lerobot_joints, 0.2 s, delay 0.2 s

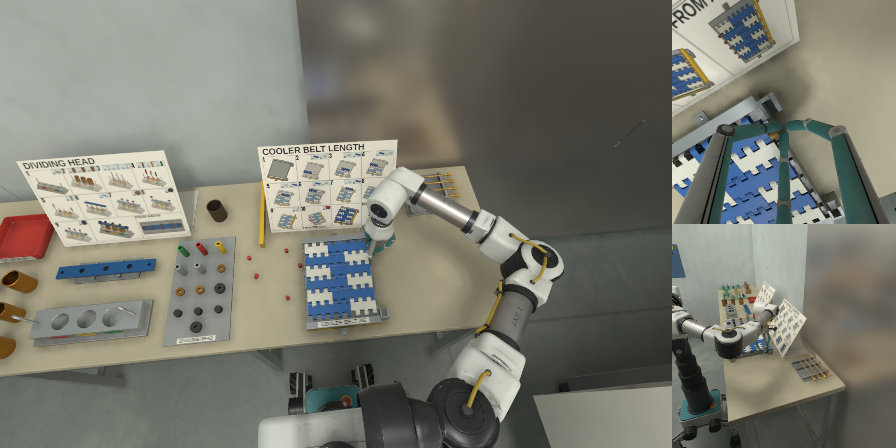R joints 77 49 -77 101 -100 93 21, 503 -178 33, 1 0 -100, -87 -50 -1, 7, tips 0 -10 199, 9 5 199, -8 5 200. Torso joints 365. Base. Head -6 60. Camera 69 -15 993, 49 -5 -87, -10 -99 0
{"j1.pos": 77.1, "j2.pos": 48.9, "j3.pos": -77.3, "j4.pos": 100.8, "j5.pos": -99.5, "j6.pos": 93.0, "j7.pos": 20.8, "grip.pos": 4, "thumb_x.pos": 0.0, "thumb_y.pos": -10.3, "thumb_z.pos": 199.2, "index_x.pos": 8.8, "index_y.pos": 5.0, "index_z.pos": 199.3, "middle_x.pos": -8.5, "middle_y.pos": 5.1, "middle_z.pos": 199.7, "t1.pos": 364.8, "forward.pos": 0.0, "left.pos": 0.0, "turn_left.pos": 0.0, "pan.pos": -5.7, "tilt.pos": 60.2}

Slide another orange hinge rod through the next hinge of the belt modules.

{"j1.pos": 79.8, "j2.pos": 52.2, "j3.pos": -77.0, "j4.pos": 98.8, "j5.pos": -97.5, "j6.pos": 93.8, "j7.pos": 17.8, "grip.pos": 9, "thumb_x.pos": 0.0, "thumb_y.pos": -14.4, "thumb_z.pos": 199.4, "index_x.pos": 12.8, "index_y.pos": 7.0, "index_z.pos": 199.3, "middle_x.pos": -12.6, "middle_y.pos": 7.8, "middle_z.pos": 199.7, "t1.pos": 364.5, "forward.pos": 0.0, "left.pos": 0.2, "turn_left.pos": 0.0, "pan.pos": -5.7, "tilt.pos": 60.2}
